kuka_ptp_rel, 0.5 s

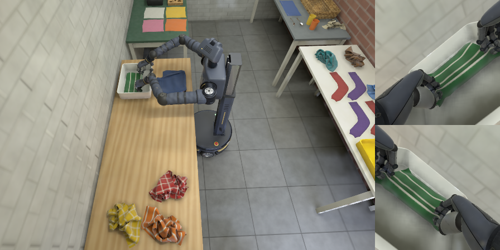R joints 85 48 -95 84 63 -38 39, 692 -231 49, 16 10 -98, 96 21 18, 0, tips 18 47 121, 22 61 126, 4 57 124, -12 54 122, -28 56 109. L joints 89 10 -100 77 44 -62 83, 673 -39 51, 18 -7 -98, -98 3 -18, 0, tips 19 -48 121, 21 -62 126, 4 -55 124, -12 -52 122, -28 -54 109. Torso joints 589. Base. Camera 163 1192 1423, 4 -53 -85, -100 -6 -1

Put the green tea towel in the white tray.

R: PTP_REL {A1 -1.13, A2 0.84, A3 -0.37, A4 1.43, A5 -0.10, A6 -0.65, A7 0.21}
L: PTP_REL {A1 -1.49, A2 0.62, A3 0.08, A4 1.57, A5 0.23, A6 0.01, A7 0.43}
L: GRIP(0.6)
